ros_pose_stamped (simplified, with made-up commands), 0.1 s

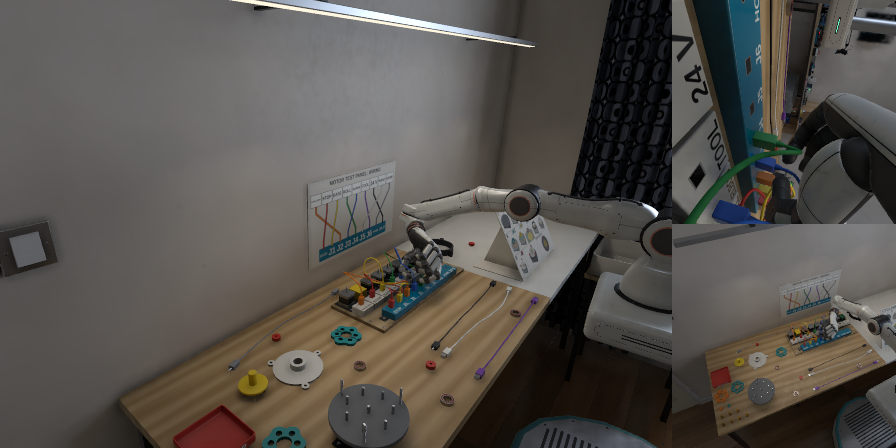R 680 159 75, 3 87 -50, -100 6 4, 8, tips 24 46 155, 25 88 156, 9 62 104, -15 58 91, -30 56 83. Base. Camera 159 1266 717, 57 -75 -35, -80 -61 1
pose: {position: {x: 0.6798, y: 0.1593, z: 0.0751}, orientation: {x: -0.586, y: 0.637, z: 0.355, w: 0.354}}
gripper: {position: 0.0078}
thumb: {thumb_x: 0.0242, thumb_y: 0.0458, thumb_z: 0.1548}
index: {index_x: 0.0249, index_y: 0.0878, index_z: 0.1559}
middle: {middle_x: 0.0092, middle_y: 0.0620, middle_z: 0.1036}
ring: {ring_x: -0.0145, ring_y: 0.0583, ring_z: 0.0910}
little: {little_x: -0.0303, little_y: 0.0559, little_z: 0.0833}
base: {forward: 0.0000, left: 0.0000, turn_left: 0.000}

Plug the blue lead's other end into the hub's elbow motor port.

pose: {position: {x: 0.6778, y: 0.1543, z: 0.0982}, orientation: {x: -0.579, y: 0.642, z: 0.354, w: 0.357}}
gripper: {position: 0.0155}
thumb: {thumb_x: 0.0243, thumb_y: 0.0396, thumb_z: 0.1548}
index: {index_x: 0.0241, index_y: 0.0914, index_z: 0.1563}
middle: {middle_x: 0.0093, middle_y: 0.0614, middle_z: 0.1050}
ring: {ring_x: -0.0143, ring_y: 0.0584, ring_z: 0.0920}
little: {little_x: -0.0298, little_y: 0.0560, little_z: 0.0838}
